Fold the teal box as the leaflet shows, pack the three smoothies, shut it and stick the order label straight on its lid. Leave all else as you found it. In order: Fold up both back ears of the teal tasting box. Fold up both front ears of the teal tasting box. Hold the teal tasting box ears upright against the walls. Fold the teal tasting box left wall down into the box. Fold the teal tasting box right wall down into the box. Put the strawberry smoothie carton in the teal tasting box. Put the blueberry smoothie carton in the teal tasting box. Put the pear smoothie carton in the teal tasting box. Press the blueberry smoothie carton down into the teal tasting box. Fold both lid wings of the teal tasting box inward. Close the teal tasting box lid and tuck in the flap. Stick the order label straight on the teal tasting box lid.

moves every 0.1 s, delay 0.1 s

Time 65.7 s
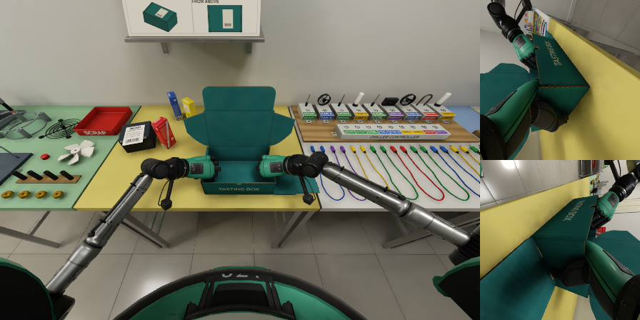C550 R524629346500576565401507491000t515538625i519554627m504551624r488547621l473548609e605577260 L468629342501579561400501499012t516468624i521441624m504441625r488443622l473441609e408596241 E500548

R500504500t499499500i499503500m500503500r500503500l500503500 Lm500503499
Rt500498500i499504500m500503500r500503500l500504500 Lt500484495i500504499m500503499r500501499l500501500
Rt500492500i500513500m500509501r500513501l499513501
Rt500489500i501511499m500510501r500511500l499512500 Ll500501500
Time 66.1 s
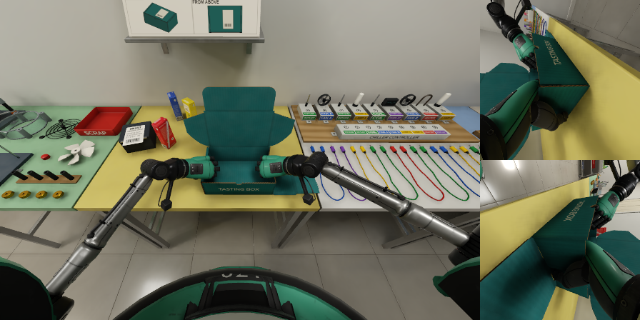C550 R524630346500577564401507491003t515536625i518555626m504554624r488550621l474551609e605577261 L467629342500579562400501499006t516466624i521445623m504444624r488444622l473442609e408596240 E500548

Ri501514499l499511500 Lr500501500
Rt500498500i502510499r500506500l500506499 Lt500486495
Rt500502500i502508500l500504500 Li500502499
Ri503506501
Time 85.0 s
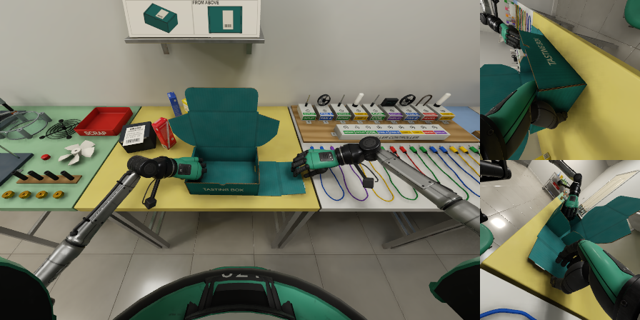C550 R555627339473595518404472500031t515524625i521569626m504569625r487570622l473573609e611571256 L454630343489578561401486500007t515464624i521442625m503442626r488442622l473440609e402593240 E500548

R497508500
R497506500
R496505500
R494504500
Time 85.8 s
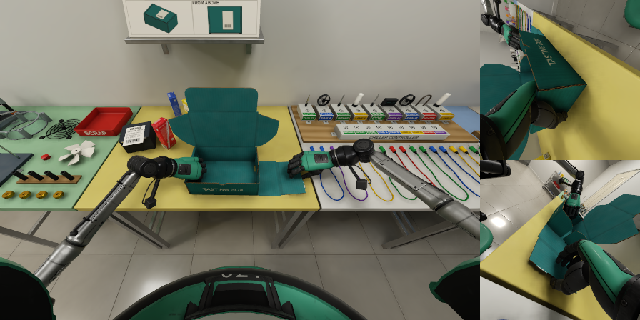C550 R553629340473595518404473501033t515521625i521569626m504569625r487570622l473573609e610573256 L454630343489578561401486500007t515464624i521442625m503442626r488442622l473440609e402593241 E500548

R491501500t501506499 Lt501496499
hold
Rt501504499
hold
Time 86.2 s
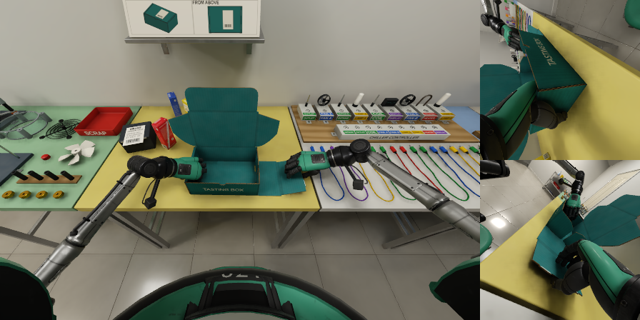C550 R550629339473595517404472500031t515524624i521569626m504569625r487570622l473573609e610574256 L454630342489579561401486500007t515464624i520442626m503442626r488442622l473440609e402593240 E500548

Rt501503500 Li501502499
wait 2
R499501501
R497501501
hold
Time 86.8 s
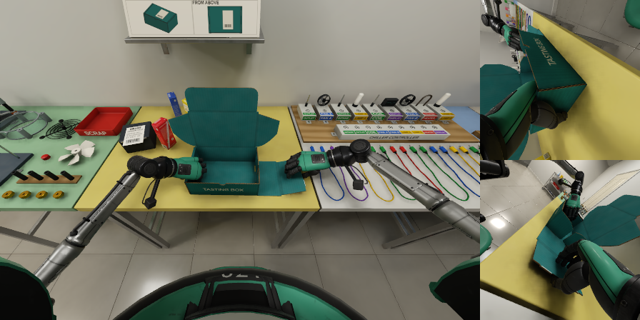C550 R550629339472595517404472500030t515525624i521569626m504569625r487570622l473573609e609574256 L454630343489578561401486500007t515464624i521442625m503442626r488442622l473440609e402593240 E500548

R496501500
hold
hold
Li500501500
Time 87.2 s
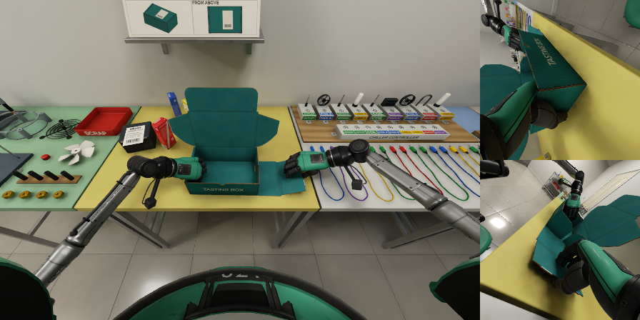C550 R549629339473595518404472500031t515524624i521569626m504569625r487570622l473573609e609574257 L454630343489578561401486500007t515464624i521442625m503442626r488442622l473440609e402593240 E500548

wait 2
R496499501
R493496501t500504500
R493490501
R495485501 Lt501496499
R496481501500500502500
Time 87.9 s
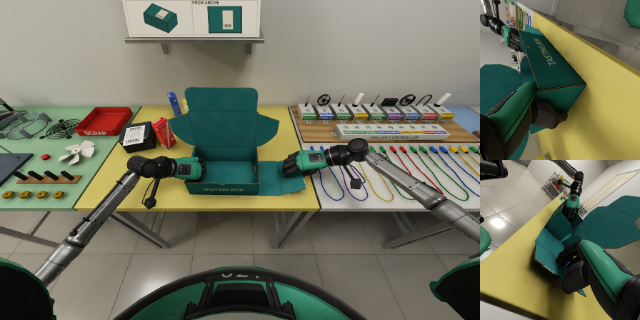C550 R548628339472595517404472500030t515524625i521569626m504569625r487570622l473573609e609574257 L454630343489578561401486500007t515464624i521443626m503442626r488442622l473440609e402592240 E500548

R495481501500500504500 Li499501499
R493480501500500507500
R492480501500500508500
R490482501500500509500t500500499
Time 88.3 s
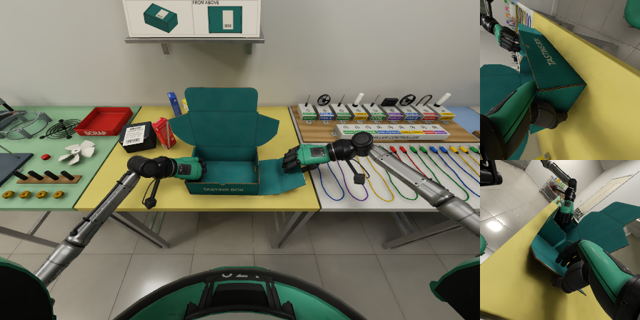C550 R545620339468593517405467500028t515527624i521569626m504569625r487570622l473573609e610572256 L454630343489578561401486500007t515464624i520442625m503442626r488442622l473440609e402593240 E500548

R490486501500500508500
R493491501t500499500 Li501502500
R497496500500500502500
hold
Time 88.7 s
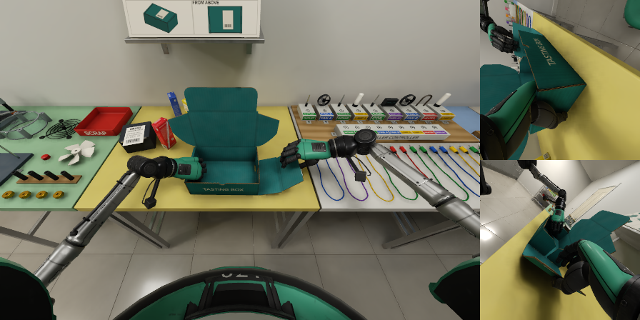C550 R542614339459589518409458500030t515525624i521569626m504569625r487570622l473573609e610573256 L454630343489579561401486500007t515464624i521442625m503442626r488442622l473440609e402592240 E500548

hold
hold
R517502503500500499500
R534504505500500498500 Lt500496499
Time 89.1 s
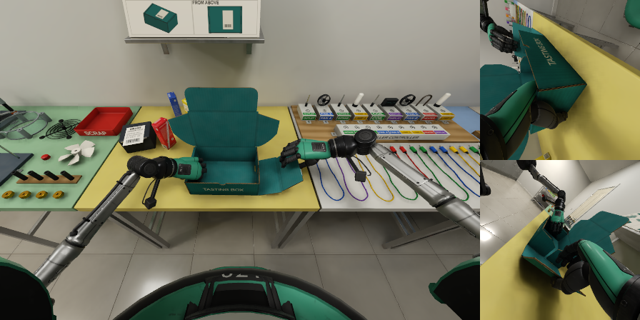C550 R542614339458589518410457500031t515524625i521569626m504569625r487570622l473573609e610573256 L454630343489578561401486500007t515464624i521442626m503442626r488442622l473440609e402593240 E500548

R539512504499500497500
R530521501499500496500
R518527500500500496500
R509527500500500496500t499500500e498503502
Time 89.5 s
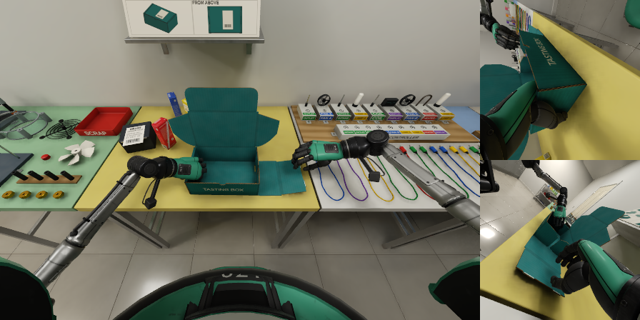C550 R554618341461591517408461501029t515525624i521569626m504569625r487570622l473573609e611572255 L454630343489578561401486500007t515464624i521442625m503442626r488442622l473440609e402593240 E500548

R498523500500500497500t500499500
R492516502500500497500t500499500
R486509502
R484503501 Li500501499
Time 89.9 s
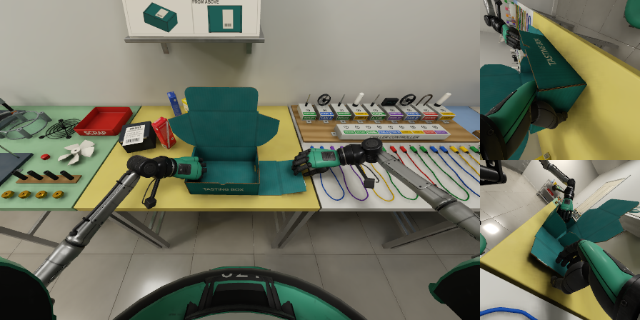C550 R555627341465592517407464501030t515524624i521569626m504569625r487570622l473573609e609574256 L454630343489578561401486500007t515464624i521442626m503442626r488442622l473440609e402592240 E500548

R482499500500500501500
R483495500500500502500
R485487501500500504500
R487478500500500506500i500499500r500497500l500498500
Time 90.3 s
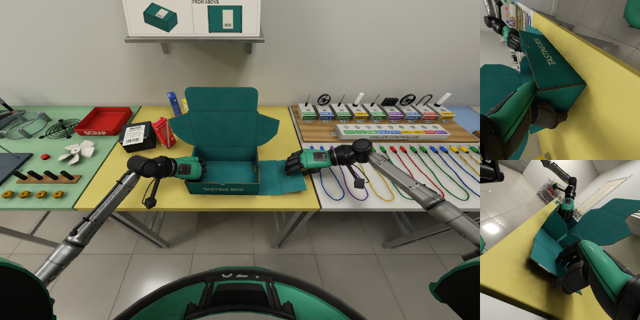C550 R550628341465592517407464500031t515524624i521569626m504569625r487570622l473573609e608576257 L454630343489578561401486500007t515464624i521442625m503442626r488442622l473440609e402592240 E500548

R486470496500500509500t500506499i500497499m500499500r500493500l500493500 Li499502500
R482465492500500509500t501510498i500495499m500498499
R475465494t501515497i500493498m500497499
R468467498500500499500t501510497e504491507
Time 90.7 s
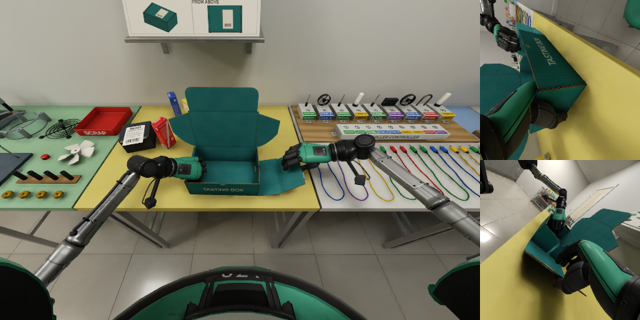C550 R543616339455588517411455500025t515527624i521566625m504568625r487564622l473567610e609575255 L454630342489578561401486500007t515464624i521442625m503442626r488442622l473440609e402592240 E500548

R462470501500500493500t501510497i499496499m500498499 Lt501497499m501500499
R459473502500500490500
R457476501500500489500t501506499i500497500m500497500r500499500l500498500 Li501502499
R455480501500500489500r500498500
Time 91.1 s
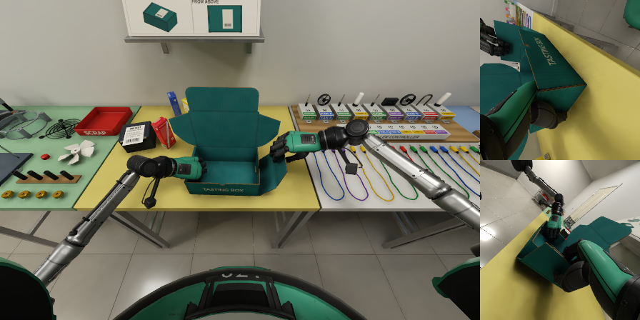C550 R529604338462591517408461500011t515537621i520560623m504566624r487563622l473566609e609571260 L454630342489579561401486500007t515464624i520442625m504442625r488442622l473440609e402592240 E500548

R454485501500500489500t501502500r500497500l500497500
R453490501500500489500t499487504i500506502m500502501r500504500l500502500
R453500501500500491500t499486504i500507502
R455510501500500493500t499487502i500506501l500505499 Li500503500
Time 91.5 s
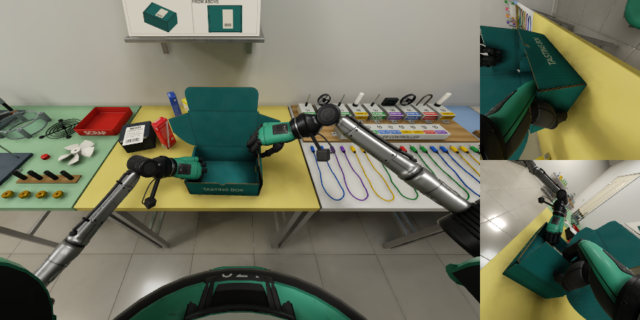C550 R512598338476596517403476500012t515535623i521560624m504564624r487562622l473564610e602571272 L454630342489578561401486500007t515464624i521442625m504442625r488442622l473440609e402592240 E500548

R463523500t500493500
R471530500t500496500i500502500m500502500r500502500l499503500
R483533500t500501499i500502500l499502500
R492529500t501504499i500502500m500502500r500502500l500502500
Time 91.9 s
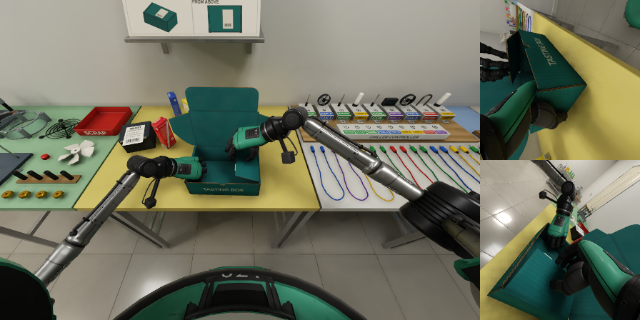C550 R497605339483597517402483500033t514518625i521566625m504566625r487566622l473569609e591574279 L454630343489578561401486500007t515464624i521443626m504442625r488442622l473440609e402592240 E500548

R500521501t501504499
R502513500t501503500e502501497
Rt501503500
R501500501t501501500r500501500l500501500
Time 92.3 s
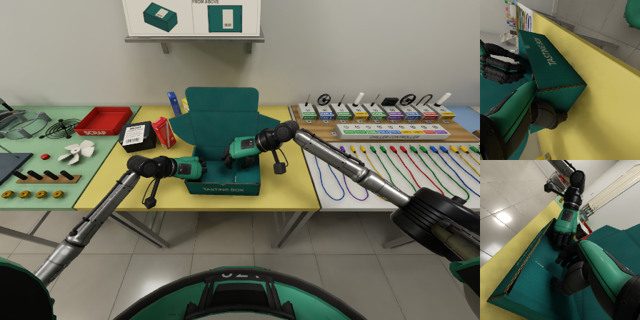C550 R495614338483597517402482500030t514523624i521568625m504568625r487568622l473571609e589577278 L454630342489578561401486500007t515464624i521443626m504442625r488442622l473440609e402592240 E500548

R501493501t501500500i500501500m500501500
R502484501t501497500i500503500m500504500r500503499l500503500 Li500502499
R507470501t501496501i500503500m500503500
R513460501t501495501i500504500m500503500r500503500l500503500
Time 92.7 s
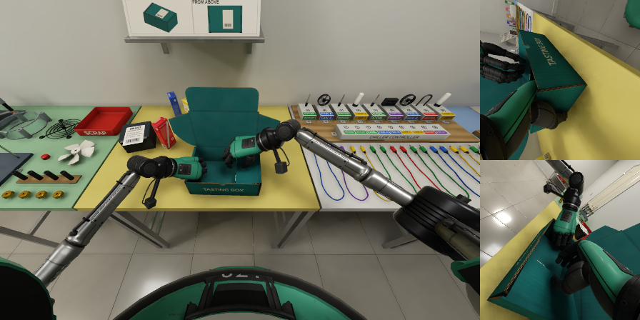C550 R496611338482597517402482500030t515524624i521569625m504569625r487570622l473572609e590576278 L454630343489578561401486500007t515464624i521443626m504442625r488442622l473440609e402592240 E500548

R523458501t500494500i500504500m500504500r500504500l500504500 Li499502499
R531464501500500501500t500496500m500503500l500503500
R536474501500500503500t500494500i500505500m500505500r500505500l500505500
R538482501500500504500t500498500i500503500m500503500r500503500l500503500 Li500502499
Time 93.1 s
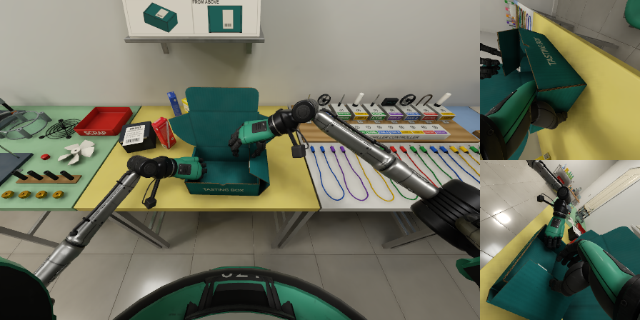C550 R504596338482597517402482500042t515518624i521574625m504574625r487574621l473577609e597570278 L454630342489578561401486500007t515464624i521442625m504442625r488442622l473440609e402593240 E500548

R537489500499500504500t500497500i500505500m500505500r500506500l500505500
R537494500499500504500t500499500i500502500m500503500r500503500l499502500
R542499500499500504500t500495500i500506500m500506500r500506500l500506500
R549503500500500503500t500498500i500502500m500502500r500502500l500502500 Lt501497500
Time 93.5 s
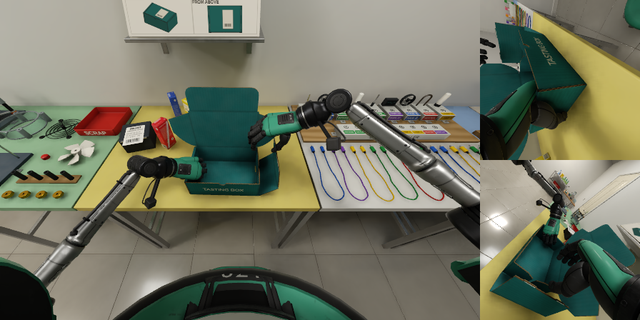C550 R517591338477596518403477500049t515515625i521578625m504579625r487579621l473581609e606567271 L454630342489579561401486500007t515464624i521442625m504442625r488442622l473440609e402593240 E500548

R553505500500500503500t500494500i500506500m500505500r500506500l500505500
R551507500500500503500t500498500i500502500m500502500r500502500l500501500e519488476
R539507501t500496500i500504500m500504500r500504500l500501501 Li501503500
R526506501499500501500 Lt502497499
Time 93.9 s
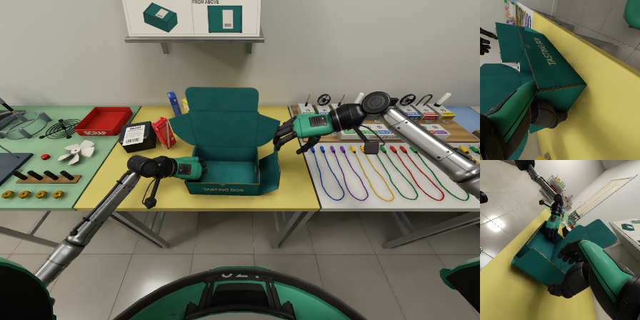C550 R538592338472594518404471500060t515509625i521584625m504584625r487585621l473587609e614563260 L454630342489579561401486500007t515464625i521442625m504442625r488442622l473440609e402592240 E500548

R512503501l500501500
R504501500l500502499
hold
Lt500497499
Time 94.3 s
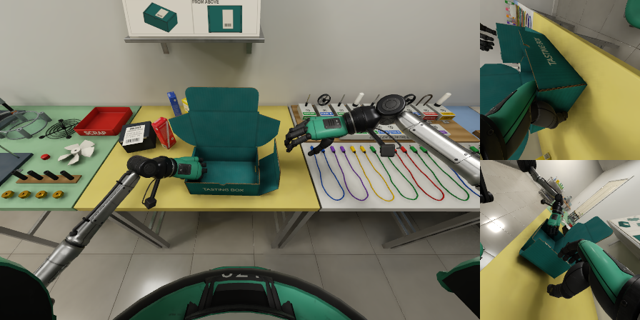C550 R545593338471594517405470500064t515507625i521586625m504586625r487587621l473587609e616562258 L454630343489578561401486500007t516464625i522442626m504442625r488442622l473440609e402592240 E500548

hold
R501503500 Li499502499
R504507498500501501500
R506517497
R506529496500501502500
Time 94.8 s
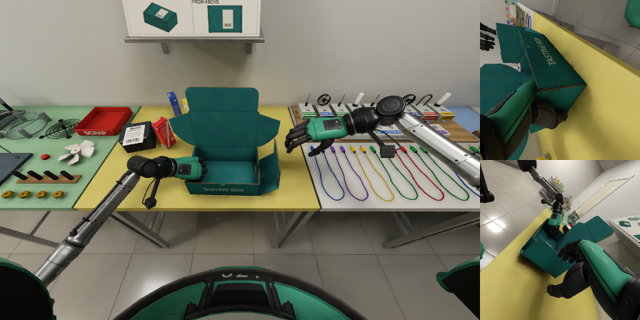C550 R546594338471594517404470500064t515507625i521586625m504586625r487587621l473589609e616562257 L454630342489578561401486500007t515464624i521442625m504442625r488442622l473440609e402592240 E500548

R502541497500501503500
R497546499500500504500
R486540500500500505500
R473527501500500506500
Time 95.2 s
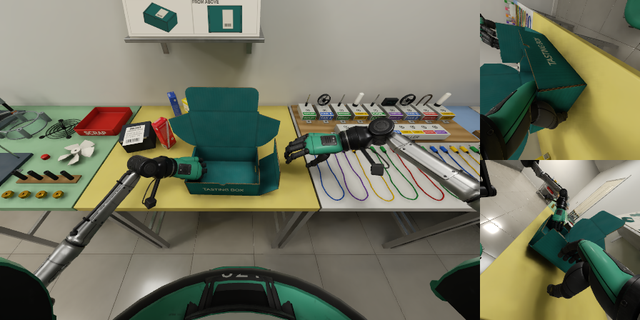C550 R547609337467593518406466502064t515507625i521586625m504586625r487587621l473589609e615567254 L454630342489578561401486500007t515464624i521442625m504442625r488442622l473440609e402593240 E500548

R462511501501500508500e487516506
R457497501501500511500
R456491501500500513500
R454493501500500514500 Li501503500
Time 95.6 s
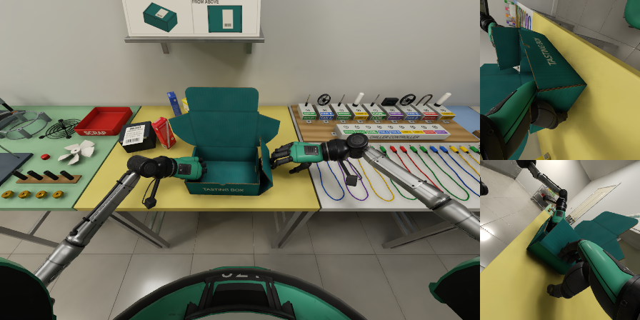C550 R534614337456588518410456501064t515507625i521585625m504586625r487587621l473589609e609574256 L454630342489578561401486500007t515464624i521442625m504442625r488442622l473440609e402592240 E500548

R454495502500500512500i500502500
R456498501501500509500
R463501501501501500500t500501500i500501500m500499500r500499500l500499501 Lt500496499
R474504501501501488500i500499500 Li500502499
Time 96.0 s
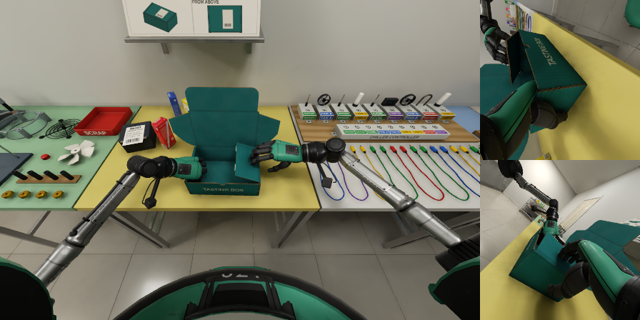C550 R515612337443580518419441501064t515507625i521586625m504586625r487587621l473589609e601582259 L454630343489578561401486500007t515465624i521443626m504442625r488442622l473440609e402593240 E500548

R485505502502502480500t500504500i500496500m500496500r500496500l500496500e505483519
R493507502505502479500t500506500i500496500m500498500r500494500l500494500e507481517
R497509501506502481500t500507500i500496500
R499509501506502483500t500508500i500496500m500499500r500496500l500497500
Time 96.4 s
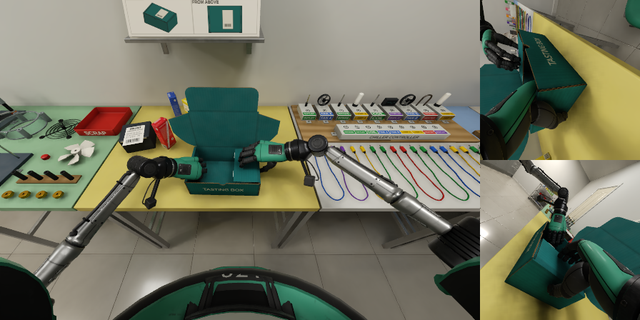C550 R508614338461589522409460502061t515508625i521584625m504583625r487583621l473584610e601578265 L454630343489578561401486500007t515464624i521443625m504442625r488442622l473440609e402593240 E500548

R499509502507502485500i500495500m500498500r500497500l500497500
R500509502508502487500t500506500i500495500m500497500r500497500l500497500 Li499502499
R500510502509502488500t500506499i500495500m500497500r500497500l500497500
R501510502511502489500t500506499i500495500m500497500r500497500l500497500
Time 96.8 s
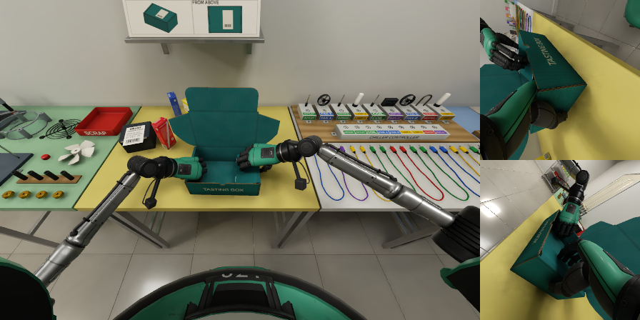C550 R509618338481593531402480501053t515514625i521581625m504582625r487579621l473580609e602575268 L454630343489578561401486500007t515464624i521442625m504442625r488442622l473440609e402593240 E500548

R501510503512501489500i500495500m500497500r500496500l500496500
R502511502512501490500t500505500i499495500m500497500r500496500
R502512503511500490500i499495500m500497500l500497500
R502512502510500491500t500504500i500495500m500497500r500497500l500497500
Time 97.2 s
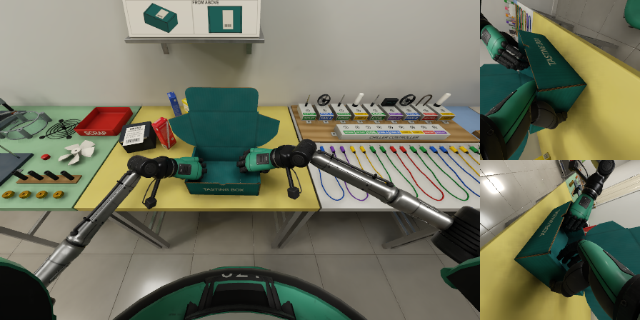C550 R510621340495589546400494502044t515518624i521577625m504578625r487574622l473576609e601576268 L454630343488579561401486500007t515464624i520442625m504442625r488442622l473440609e402593241 E500548

R503511503510500492500t500504500i500495500m500497500r500497500l499497500
R503511502510500493500t500505500m500497500r500497500l499497500
R503510501509499496500t500505500i500496500m500497500r500497500l500497500 Li501502499
R504510501505500499500t500505499i500496499m500496499r500497500l500496500 Li501502500
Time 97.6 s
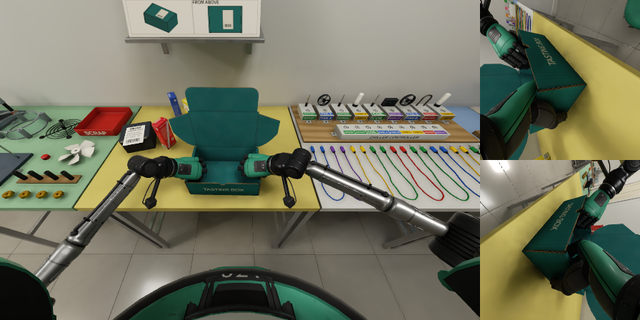C550 R511625341504583556400504502037t515522624i521573625m504575625r487571621l472573609e600578266 L454630343488579561401486500007t515464624i520442625m504442625r488442622l473440609e402593240 E500548

R505510500501500502500t500506499i500495500m500496500r500496500
R504508501t500506499i500494499m500496500l500497500
R504507501500500502500i500493499m500497500
R504507501t501506499i500491499m500497500r500498500l500498500
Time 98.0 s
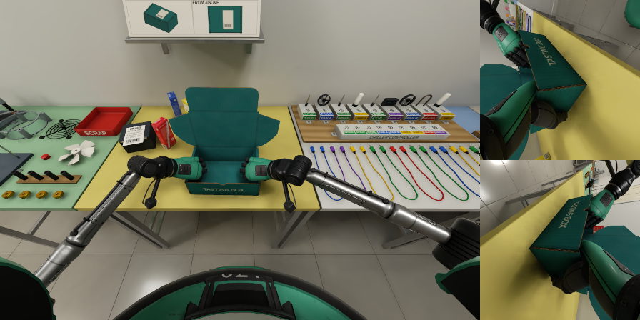C550 R512628341504579562400503501027t515528623i520571625m504570625r487566621l472569609e601579264 L454630343489578561401486500007t515464624i521442626m504442625r488442622l473440609e402593240 E500548

Rt502507498i501491498m500497499
R504506501t502508498i501490498
Rt502509498
Rt502510497i500489498m500497499
Rt502511497
Rt502512497i500488498
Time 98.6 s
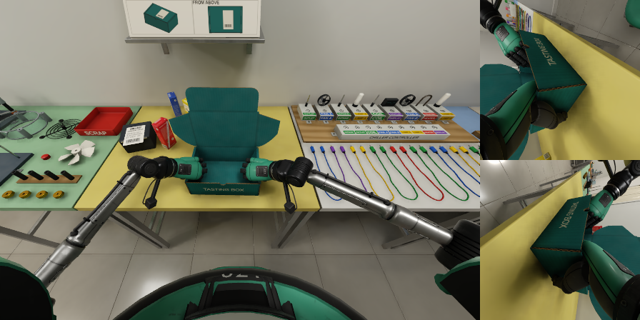C550 R512628341502578562400502501026t515529623i520570625m504568625r487564621l472567609e602579263 L454630343489578561401486500007t515464624i521442626m504442625r488442622l473440609e403593241 E500548

Rt502513496i500487497m500496499 Li500501499
Rt503514496
Rt503515496i501486497
Rt503516495m501496499 Li499502499
hold
